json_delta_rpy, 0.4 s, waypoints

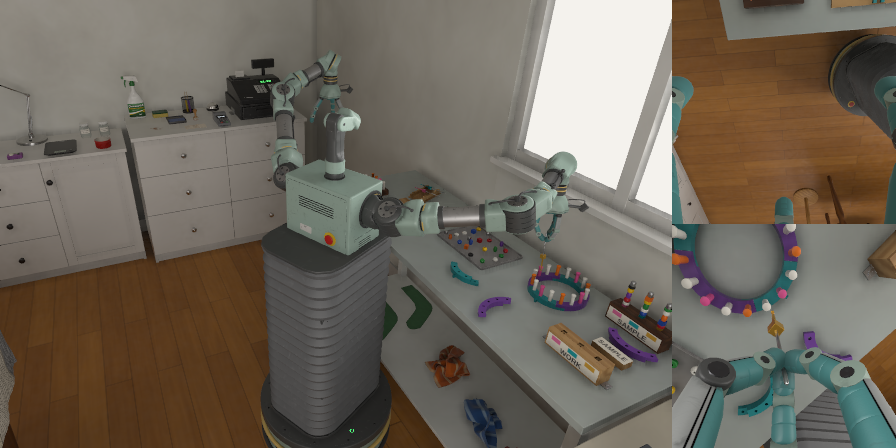R 403 -597 232, -14 -9 -99, -97 20 12, 0, tips 0 -7 146, 5 5 146, -9 5 147. L 495 410 401, 0 0 -100, 0 -100 0, 142, tips 0 82 147, 71 -41 147, -71 -41 147. Base. Camera -1116 -931 1044, 68 55 -49, 63 -77 2

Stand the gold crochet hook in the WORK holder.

{"right": {"position": {"x": 4.6, "y": 10.3, "z": 4.1}, "rotation": {"roll": -0.7, "pitch": 0.3, "yaw": 0.0}, "thumb": {"thumb_x": 0.0, "thumb_y": 6.6, "thumb_z": -3.4}, "index": {"index_x": -2.9, "index_y": -3.1, "index_z": -1.8}, "middle": {"middle_x": 4.2, "middle_y": -4.6, "middle_z": -2.9}}, "left": {"position": {"x": 5.3, "y": 12.0, "z": -6.4}, "rotation": {"roll": -0.6, "pitch": 0.2, "yaw": 0.0}}, "base": {"forward": -12.8, "left": -33.4, "turn_left": -3.2}}
